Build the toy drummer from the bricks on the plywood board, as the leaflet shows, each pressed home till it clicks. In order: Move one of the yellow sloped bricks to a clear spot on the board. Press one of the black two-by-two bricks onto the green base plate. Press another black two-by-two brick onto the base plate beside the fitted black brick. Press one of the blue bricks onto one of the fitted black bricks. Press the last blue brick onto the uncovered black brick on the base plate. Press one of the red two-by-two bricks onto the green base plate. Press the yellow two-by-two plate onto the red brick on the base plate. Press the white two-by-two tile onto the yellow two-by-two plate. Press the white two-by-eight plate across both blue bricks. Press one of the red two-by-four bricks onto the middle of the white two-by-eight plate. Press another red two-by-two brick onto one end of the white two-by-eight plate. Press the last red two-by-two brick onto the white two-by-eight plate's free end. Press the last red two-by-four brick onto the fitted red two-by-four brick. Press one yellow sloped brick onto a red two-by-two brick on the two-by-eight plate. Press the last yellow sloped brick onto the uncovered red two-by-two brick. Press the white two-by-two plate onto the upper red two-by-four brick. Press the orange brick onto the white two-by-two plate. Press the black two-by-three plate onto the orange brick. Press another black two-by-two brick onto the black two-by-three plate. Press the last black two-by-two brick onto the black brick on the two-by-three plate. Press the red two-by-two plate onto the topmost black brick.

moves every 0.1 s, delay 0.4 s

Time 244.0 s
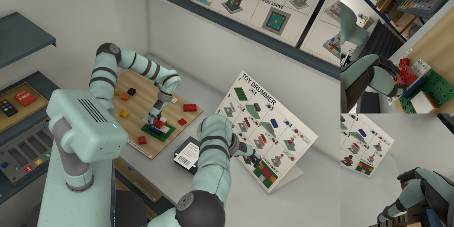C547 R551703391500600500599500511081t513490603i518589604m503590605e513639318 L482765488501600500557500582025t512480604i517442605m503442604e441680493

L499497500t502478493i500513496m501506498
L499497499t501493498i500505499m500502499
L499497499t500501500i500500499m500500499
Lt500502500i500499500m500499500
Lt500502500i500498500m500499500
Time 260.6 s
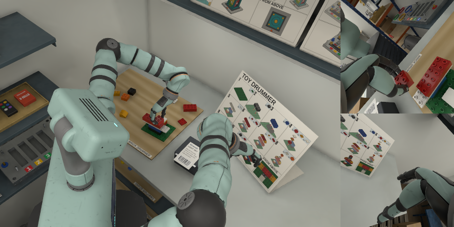C547 R551703392500600500599500511081t513490603i518589604m503590605e513639317 L487750480500600500571500571026t513480604i519442605m504442605e442675491

L499505498
hold
L498498498500500499500
hold
hold
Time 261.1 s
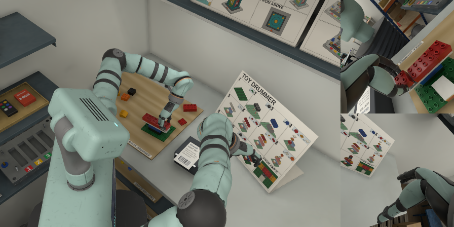C547 R551703392500600500599500511081t513490603i518589604m503590605e513639317 L494762482499600500558500582026t513480604i519442605m504442605e445687494

L498501501500499500500
L497502501500498500500
L497502500t503477493
L498502499501499500500
L499504499
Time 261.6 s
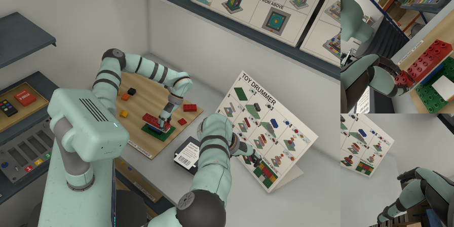C547 R551703392500600500599500511081t513490603i518589604m503590605e513639317 L493762481500600500558500582026t513480604i519442605m504442605e444687494

L499505499500500500500
hold
hold
hold
hold
